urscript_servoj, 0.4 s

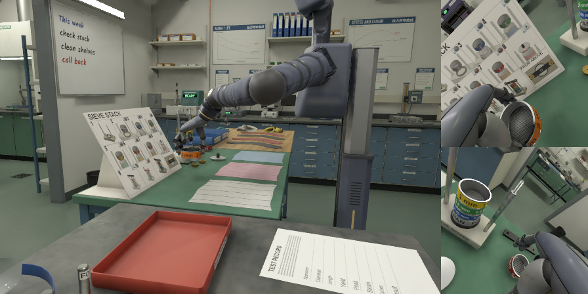R joints 65 56 -71 118 -135 77 -117, 532 -215 985, 0 0 -100, 100 -1 0, 95, tips 15 -8 124, 24 102 125, 7 102 125, -10 40 66, -21 39 60. L joints 59 67 -75 122 40 -65 63, 499 266 937, 0 0 -100, -100 0 0, 71, tips 15 -5 125, 24 -91 126, 6 -91 125, -10 -43 56, -22 -41 51. Torso joints 738. Base. Camera 117 1311 1150, 25 -95 -18, -97 -25 1
servoj([1.1378, 0.9713, -1.2414, 2.0640, -2.3608, 1.3378, -2.0461]) # right
rq_move(2) # right
set_thumb([0.015, -0.008, 0.124]) # right
set_index([0.024, 0.102, 0.125]) # right
set_middle([0.007, 0.102, 0.125]) # right
set_ring([-0.010, 0.040, 0.066]) # right
set_little([-0.021, 0.039, 0.060]) # right
servoj([1.0265, 1.1630, -1.3031, 2.1262, 0.7025, -1.1359, 1.0955]) # left
rq_move(67) # left
set_thumb([0.015, -0.005, 0.125]) # left
set_index([0.024, -0.091, 0.126]) # left
set_middle([0.006, -0.091, 0.125]) # left
set_ring([-0.010, -0.043, 0.056]) # left
set_little([-0.022, -0.041, 0.051]) # left
set_torso([0.738])
set_base([0.000, 0.000, 0.0000])

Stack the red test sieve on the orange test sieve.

servoj([1.1038, 1.0014, -1.2471, 1.8459, -2.3269, 1.1409, -2.2150]) # right
set_middle([0.007, 0.103, 0.125]) # right
set_ring([-0.010, 0.040, 0.065]) # right
servoj([1.0917, 0.9634, -1.3054, 2.1473, 0.6802, -1.3449, 1.1971]) # left
rq_move(107) # left
set_thumb([0.016, -0.033, 0.122]) # left
set_index([0.022, -0.079, 0.126]) # left
set_middle([0.006, -0.077, 0.123]) # left
set_ring([-0.010, -0.044, 0.056]) # left
set_little([-0.021, -0.041, 0.051]) # left
set_base([0.000, 0.000, -0.0005])
